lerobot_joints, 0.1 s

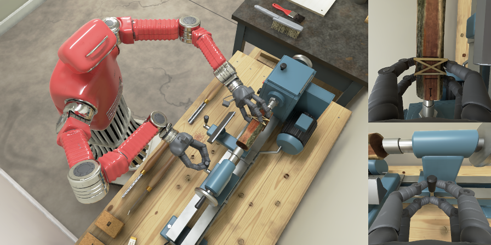R joints -33 136 47 134 -137 85 26, 591 -275 169, 85 -35 -40, -38 -93 0, 12, tips 18 -9 144, 18 19 145, -18 5 142, -18 -6 143. L joints 97 20 -75 79 -130 23 -145, 773 -89 229, 69 -71 -13, -12 6 -99, 43, tips 18 29 146, 18 -30 146, -18 -29 146, -18 27 145. Torso joints 255. Camera 626 -639 1252, -12 43 -90, 98 20 -3
{"right_j1.pos": -32.6, "right_j2.pos": 136.4, "right_j3.pos": 47.4, "right_j4.pos": 133.7, "right_j5.pos": -136.9, "right_j6.pos": 84.6, "right_j7.pos": 26.2, "right_grip.pos": 9, "right_thumb_x.pos": 18.2, "right_thumb_y.pos": -9.2, "right_thumb_z.pos": 144.1, "right_index_x.pos": 18.4, "right_index_y.pos": 18.6, "right_index_z.pos": 145.1, "right_middle_x.pos": -18.4, "right_middle_y.pos": 5.4, "right_middle_z.pos": 142.2, "right_ring_x.pos": -18.4, "right_ring_y.pos": -5.9, "right_ring_z.pos": 142.5, "left_j1.pos": 96.9, "left_j2.pos": 20.0, "left_j3.pos": -75.3, "left_j4.pos": 79.4, "left_j5.pos": -129.6, "left_j6.pos": 22.8, "left_j7.pos": -145.3, "left_grip.pos": 34, "left_thumb_x.pos": 17.9, "left_thumb_y.pos": 28.9, "left_thumb_z.pos": 145.6, "left_index_x.pos": 18.4, "left_index_y.pos": -30.1, "left_index_z.pos": 145.8, "left_middle_x.pos": -18.4, "left_middle_y.pos": -28.7, "left_middle_z.pos": 146.1, "left_ring_x.pos": -18.4, "left_ring_y.pos": 26.6, "left_ring_z.pos": 145.3, "t1.pos": 254.9}

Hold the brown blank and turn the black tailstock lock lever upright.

{"right_j1.pos": -32.4, "right_j2.pos": 136.0, "right_j3.pos": 47.2, "right_j4.pos": 133.3, "right_j5.pos": -137.2, "right_j6.pos": 83.4, "right_j7.pos": 25.1, "right_grip.pos": 0, "right_thumb_x.pos": 18.2, "right_thumb_y.pos": -9.2, "right_thumb_z.pos": 145.1, "right_index_x.pos": 18.4, "right_index_y.pos": 17.6, "right_index_z.pos": 145.1, "right_middle_x.pos": -18.4, "right_middle_y.pos": 4.4, "right_middle_z.pos": 142.2, "right_ring_x.pos": -18.4, "right_ring_y.pos": -4.9, "right_ring_z.pos": 142.5, "left_j1.pos": 96.9, "left_j2.pos": 20.1, "left_j3.pos": -75.2, "left_j4.pos": 79.5, "left_j5.pos": -129.6, "left_j6.pos": 22.8, "left_j7.pos": -145.2, "left_grip.pos": 22, "left_thumb_x.pos": 18.3, "left_thumb_y.pos": 1.5, "left_thumb_z.pos": 135.0, "left_index_x.pos": 17.4, "left_index_y.pos": 10.6, "left_index_z.pos": 127.0, "left_middle_x.pos": -19.4, "left_middle_y.pos": 11.0, "left_middle_z.pos": 127.1, "left_ring_x.pos": -19.4, "left_ring_y.pos": -9.5, "left_ring_z.pos": 129.3, "t1.pos": 254.9}
